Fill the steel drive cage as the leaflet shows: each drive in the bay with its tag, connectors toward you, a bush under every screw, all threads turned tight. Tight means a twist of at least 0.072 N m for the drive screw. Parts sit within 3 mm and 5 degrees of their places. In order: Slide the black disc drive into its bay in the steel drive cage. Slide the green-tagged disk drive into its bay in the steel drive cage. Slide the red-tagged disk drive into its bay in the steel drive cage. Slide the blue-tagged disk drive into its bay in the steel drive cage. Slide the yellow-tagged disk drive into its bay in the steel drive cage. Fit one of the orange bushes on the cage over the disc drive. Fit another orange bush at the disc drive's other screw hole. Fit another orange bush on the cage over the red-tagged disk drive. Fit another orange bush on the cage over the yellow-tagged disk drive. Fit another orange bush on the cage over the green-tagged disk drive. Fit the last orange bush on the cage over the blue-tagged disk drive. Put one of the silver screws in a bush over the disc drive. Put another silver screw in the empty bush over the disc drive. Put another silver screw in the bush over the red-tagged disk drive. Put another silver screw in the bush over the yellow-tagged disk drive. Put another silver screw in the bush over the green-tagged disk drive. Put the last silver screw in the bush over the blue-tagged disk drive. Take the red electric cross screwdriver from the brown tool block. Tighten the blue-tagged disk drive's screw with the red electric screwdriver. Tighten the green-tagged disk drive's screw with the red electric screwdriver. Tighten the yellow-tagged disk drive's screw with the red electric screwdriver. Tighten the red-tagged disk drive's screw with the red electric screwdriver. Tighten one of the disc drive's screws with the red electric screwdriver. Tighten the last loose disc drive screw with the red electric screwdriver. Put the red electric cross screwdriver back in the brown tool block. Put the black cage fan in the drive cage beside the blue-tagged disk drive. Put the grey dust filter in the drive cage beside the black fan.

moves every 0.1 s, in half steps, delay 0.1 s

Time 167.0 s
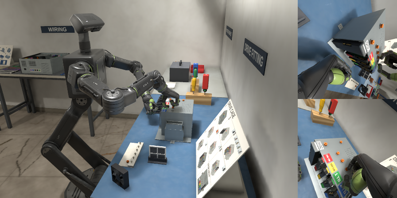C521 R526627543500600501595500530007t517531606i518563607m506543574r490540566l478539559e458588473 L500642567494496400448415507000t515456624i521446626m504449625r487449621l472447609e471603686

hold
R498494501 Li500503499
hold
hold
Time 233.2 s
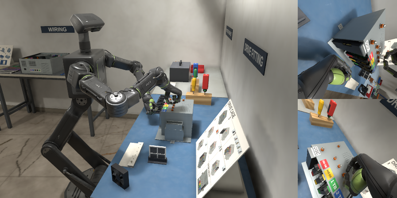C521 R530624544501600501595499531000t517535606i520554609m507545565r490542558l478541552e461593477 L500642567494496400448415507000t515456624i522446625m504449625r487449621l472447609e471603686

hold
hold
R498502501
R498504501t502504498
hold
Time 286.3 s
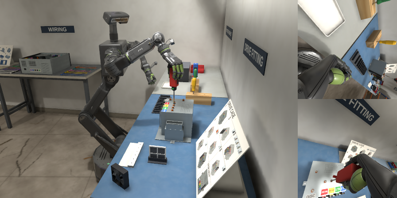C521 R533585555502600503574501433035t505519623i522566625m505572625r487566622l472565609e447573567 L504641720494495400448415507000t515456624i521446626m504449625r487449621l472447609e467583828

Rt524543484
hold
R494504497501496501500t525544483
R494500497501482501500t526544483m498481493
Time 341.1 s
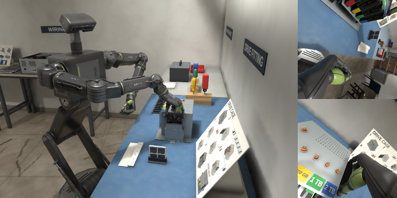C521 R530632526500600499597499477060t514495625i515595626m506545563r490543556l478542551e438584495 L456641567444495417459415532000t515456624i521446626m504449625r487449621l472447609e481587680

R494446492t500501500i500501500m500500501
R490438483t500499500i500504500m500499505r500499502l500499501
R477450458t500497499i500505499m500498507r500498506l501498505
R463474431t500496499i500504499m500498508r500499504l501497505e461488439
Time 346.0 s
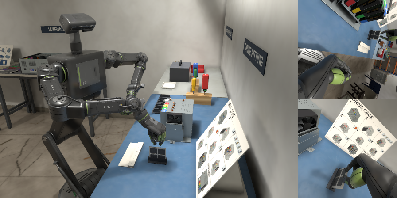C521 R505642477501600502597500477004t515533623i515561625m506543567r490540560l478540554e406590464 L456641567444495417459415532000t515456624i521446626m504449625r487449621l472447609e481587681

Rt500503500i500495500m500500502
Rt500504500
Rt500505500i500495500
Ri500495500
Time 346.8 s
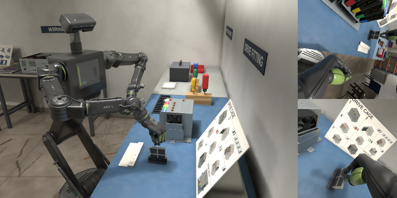C521 R505642477501600502597500477000t515537625i516553626m506543574r490540566l478539560e406590464 L456641567444496417459415532000t515456624i521446626m504449625r487449621l472447609e481587681

R494496492506500498500t500463500i498539499
R497494492506500498500t500472499i500527499
R497494492508502497500i501515499
R495494494508502497500
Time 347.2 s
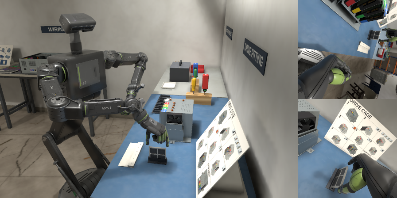C521 R505641476502600506597499477058t515497625i514597626m506543574r490540566l478539560e405591463 L456641567444496417459415532000t515456624i521446626m504449625r487449621l472447609e481587681

R494496492506500498500
R496496491506500498500
R497494492506500498500
R497494495506500498500
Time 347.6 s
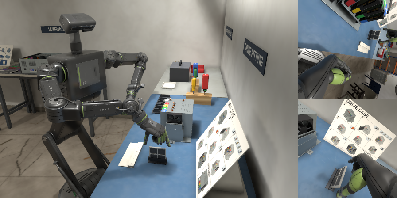C521 R504641474504599511597499477066t515492624i515602625m506543574r490540566l478539560e403591462 L456641567444496417459415532000t515456624i521446626m504449625r487449621l472447609e481587681

hold
hold
hold
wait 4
R498508501
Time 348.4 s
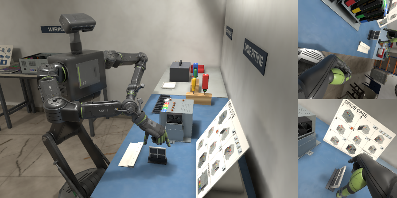C521 R504640473505599514597499477066t515492624i515602625m506543574r490540566l478539560e402591462 L456641567444496417459415532000t515456624i521446626m504449625r487449621l472447609e481587681

R500520503
R498528504
R498528504
R498524504
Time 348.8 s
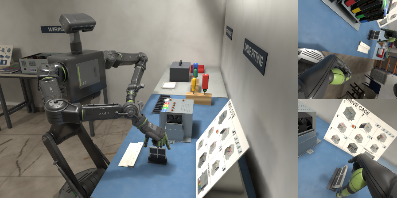C521 R504646474505599514597499477066t515492624i515602625m506543574r490540566l478539560e403594463 L456641567444496417459415532000t515456624i521446626m504449625r487449621l472447609e481587681

R498520504
R500512503
R498502501
hold
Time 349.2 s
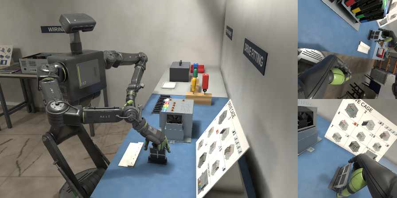C521 R504649475505599514597499477066t515492624i515602625m506543574r490540566l478539560e403596463 L456641567444495417459415532000t515456624i521446626m504449625r487449621l472447609e481587681

hold
Rt500507500i500495500
Ri500495500
Rt500506500i500497500
Rt500502500i500505498
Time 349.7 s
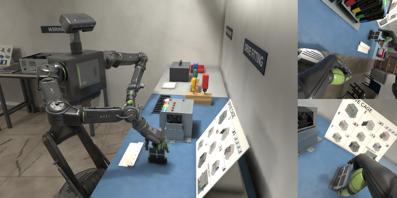C521 R505649475505599514597499477057t515497624i515596627m506543574r490540566l478539560e403596463 L456641567444496417459415532000t515456624i521446626m504449625r487449621l472447609e481587681

R497498500t500508501i500501500m500500499r500500499l501500499
Rt500513501i500494501m500500497r500500497l501500497
Rt500516501i500488502
Rt500513501i500487502m500500497r500500497l501500497
Rt501515500i501487501m500500497r500500497l501500497
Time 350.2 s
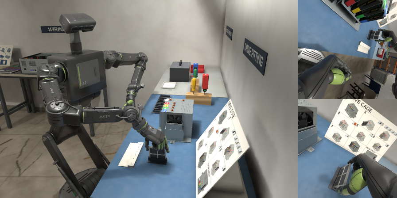C521 R504649475505599514597499477053t515501624i515595627m506543572r490540563l479539557e403596463 L456641567444496417459415532000t515456624i521446626m504449625r487449621l472447609e481587681

Rm500500497
Rt501516500i501490501m500500497r500500497l500500498
R497496500i500491501m500500497r500500497l500500498
R499488498
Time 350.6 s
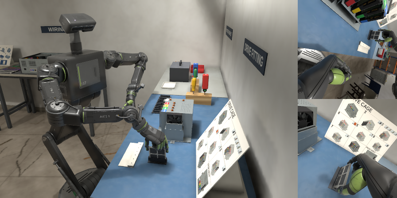C521 R504649475504599514597499476051t515502624i516593627m506544568r491540560l479539554e403596463 L456641567444496417459415532000t515456624i521446626m504449625r487449621l472447609e481587681

R498476497m500500497r499501498l500501498
R498470497
R498470497497500500500
R497476500494500502500m500501498r500501499l500501499
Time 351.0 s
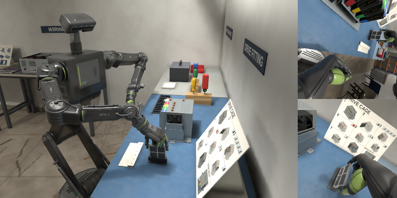C521 R504644474505599513597499476051t515502624i515593627m506544564r490541557l479540552e403593463 L456641567444496417459415532000t515456624i521446626m504449625r487449621l472447609e481587681

R497482500491500501500
R498486501490500503500
R498486501490500503500r500501499l500501500
R500486503491500501500
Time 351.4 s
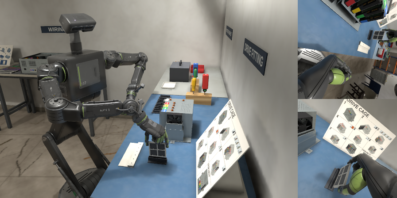C521 R504641474503600508597499476051t515502624i515593627m506545563r490541557l478541551e404592463 L456641567444495417459415532000t515456624i521446626m504449625r487449621l472447609e481587681

R498488501491500501500e508488501
Re504486499
hold
hold
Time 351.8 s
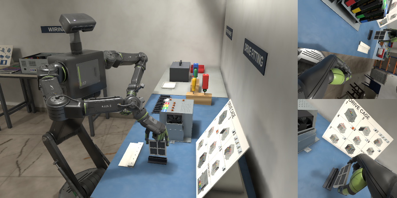C521 R504639474502600501597499477051t515502624i515593627m506545563r490542556l478542551e405589463 L456641567444495417459415532000t515456624i521446626m504449625r487449621l472447609e481587681

hold
R502492513
R511484529
R523476545
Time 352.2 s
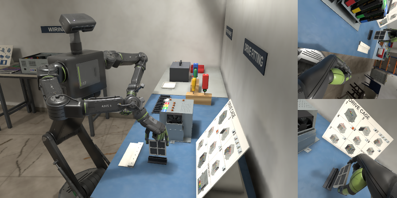C521 R505639475502600502597499476051t515502624i515593627m506545563r490542556l478542551e405589463 L456641567444496417459415532000t515456624i521446626m504449625r487449621l472447609e481587681

R530470559
R536462570498500501500
R539458578
R540458580
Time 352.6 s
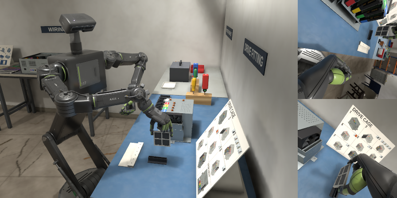C521 R511633487501600501597499477051t515502624i515593627m506545563r490542556l478542551e414587468 L456641567444496417459415532000t515456624i521446626m504449625r487449621l472447609e481587681

R540458580501500502500e558474550
R539458578e555468552
R538458576498500501500
R534464572
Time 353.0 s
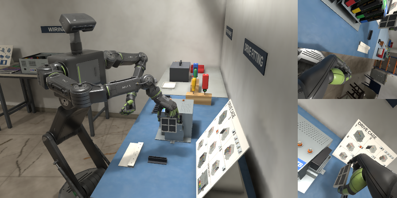C521 R521624505500600502597500477051t515502624i515593627m506545563r490542556l478542551e427581478 L456641567444495417459415532000t515456624i521446626m504449625r487449621l472447609e481587681

R529472561
R518492539
R508510521
hold
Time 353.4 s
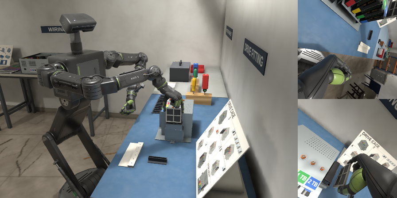C521 R528619518499600501597501477051t515502624i515593627m506545563r490542556l478542551e435578489 L456641568444495417459415532000t515456624i521446626m504449625r487449621l472447609e481587681

R498502501
R497498500
hold
hold
R497502507
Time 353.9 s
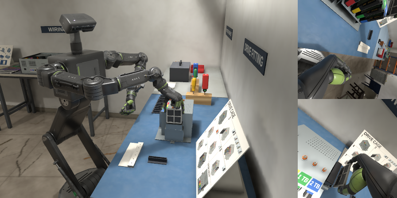C521 R528621519499600501597501477051t515502624i515593627m506545563r490542556l478542551e436579490 L456641567444495417459415532000t515456624i521446626m504449625r487449621l472447609e481587681

R499506513503500500500
R500510510
R498510504
R497512502
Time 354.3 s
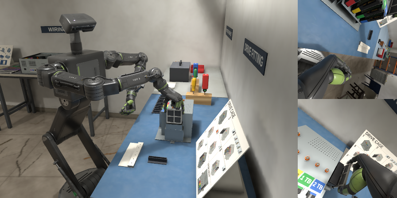C521 R528623521499600502597501477051t515502624i515593627m506545563r490542556l478542551e436580491 L456641567444495417459415532000t515456624i521446626m504449625r487449621l472447609e481587681

R497510500
R497506500
hold
hold
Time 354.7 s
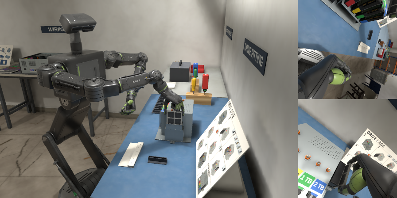C521 R528625521499600502597501477051t515502624i515593627m506545563r490542556l478542551e436581491 L456641567444496417459415532000t515456624i521446626m504449625r487449621l472447609e481587681

hold
R497508500
R497518500
R497524500
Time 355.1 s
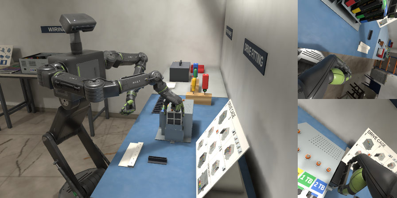C521 R528628521499600502597501477051t515502624i515593627m506545563r490542556l478542551e436583491 L456641567444495417459415532000t515456624i521446626m504449625r487449621l472447609e481587681

R497520500
R496516501
R497510500
R497504500
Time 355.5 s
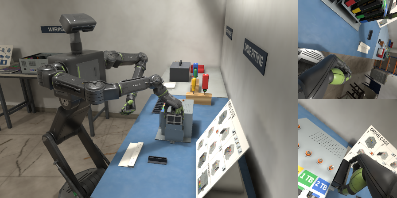C521 R529632521499600502597501477051t515502624i515593627m506545563r490542556l478542551e436585492 L456641567444495417459415532000t515456624i521446626m504449625r487449621l472447609e481587681

hold
R497502500
hold
Rt501511501i500492501r500501500
R497500500t500504500i500497500
R497498500t500499500i500501500r500499500
Rt500497500i500503500r500499500
R497496500t500495500i500505500
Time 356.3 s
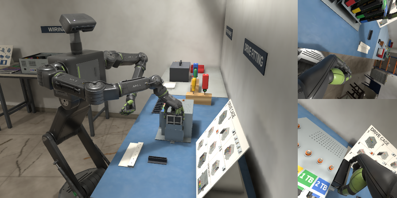C521 R529632521499600502597501477054t515500624i515595626m506545563r490542556l478542551e436585492 L456641567444495417459415532000t515456624i521446626m504449625r487449621l472447609e481587680

R496482498t500490499i500508498m500499505r500499502l501498502
R496466498i500509497m500498507r500499506l501497503e500476497
R496448498t500496500i500507498m500498507r500499505l500498505
R497438500i500501500m500500506
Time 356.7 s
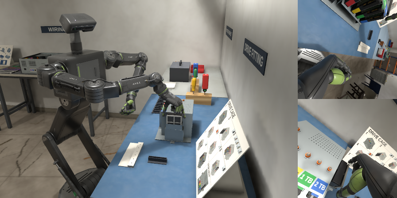C521 R528627521499600502597501477066t515491623i515602625m506543568r490541560l479539554e436583491 L456641567444495417459415532000t515456624i521446626m504449625r487449621l472447609e481587681

R497426500m500501504r500500502l500500503
R496420498m500501503r500500502
R498422497l501500502
R499428498m500500501r500500502
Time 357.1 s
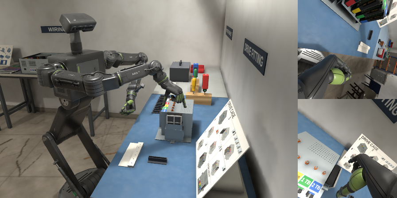C521 R528609521499600502597501477066t515491624i515602625m506543574r490540563l479539558e437573492 L456641567444495417459415532000t515456624i521446626m504449625r487449621l472447609e481587680

R497442500r500500502l500500502
R497460500
R497480500r500500501l500500501
hold
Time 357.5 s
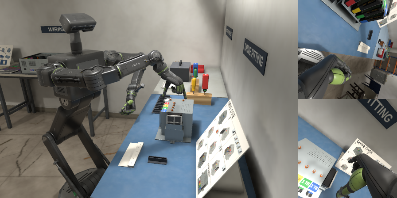C521 R529601521499600502597501477066t515491624i515602625m506543574r490540565l478539559e437569493 L456641567444495417459415532000t515456624i521446626m504449625r487449621l472447609e481587680

R496498498
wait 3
Lt500501500i500499500m499496501r500495501l499496501
Lt499522503i500480503m499480503r499482504l496482503
Lt499544502i501460502m499460502r499461503l498461499
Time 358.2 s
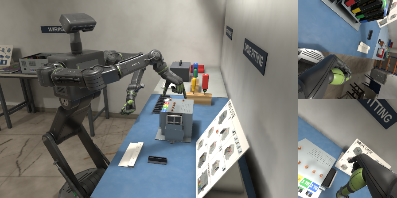C521 R528601521499600502597501477066t515491624i515602625m506543574r490540566l479539560e437569493 L456641567444495417459415532000t515457624i521445626m504447626r487446622l472445610e481587680

Lt500548499i500460499m500460500r500459500l501460494
R497496500 Lt501533497i500472496r502472498
Li499487497m501484497r501485497l502487494
Lr501492498l501495498
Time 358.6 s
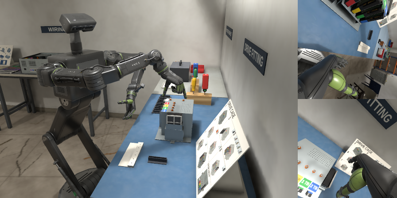C521 R528601521499600502597501477066t515491624i515602625m506543574r490540566l479539560e437569493 L456641567444495417459415532088t515506625i521401626m504405627r487404624l471402606e481587680

Lr500495498l501498499
hold
Ll500499500
hold
hold
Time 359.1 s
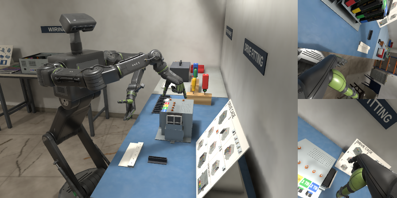C521 R528600521499600502597501477066t515491624i515602625m506543574r490540566l479539560e437568493 L456641567444495417459415532096t515508624i521398625m504398625r488397621l472399604e481587680

hold
hold
hold
hold
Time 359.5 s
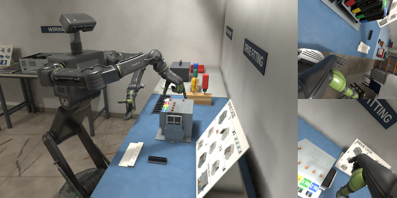C521 R528600521499600502597501477066t515491624i515602625m506543574r490540566l479539560e437568493 L456641567444495417459415532096t515508624i521398625m504398625r488397621l472400604e481587680

hold
hold
hold
hold
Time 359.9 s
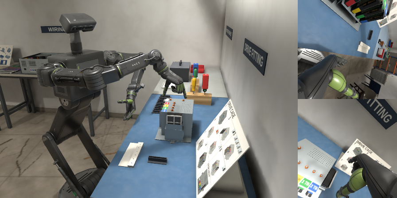C521 R528600521499600502597501477066t515491624i515602625m506543574r490540566l479539560e437568493 L456641567444495417459415532096t515508624i521398625m504398625r488397621l472400604e481587680

done
